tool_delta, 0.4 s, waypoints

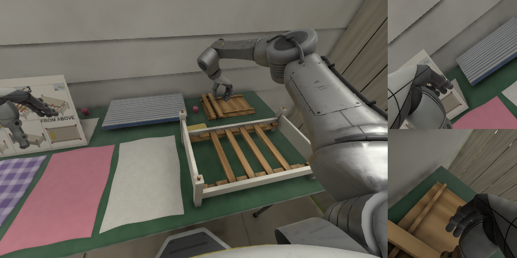R 149 439 670, -7 100 -2, 98 7 20, 33, tips 15 26 134, 25 75 135, 7 75 135, -11 76 132. L -435 276 274, 0 100 0, 21 0 -98, 104, tips 9 10 133, 25 -112 135, 6 -113 135, -11 -113 131. Base. Head -12 46. Camera 508, 0 72 69, 100 0 0

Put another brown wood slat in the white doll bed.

R503499504500501500500t500500500i500500500m500500500r500500500 L500500500 B500500500 E500500
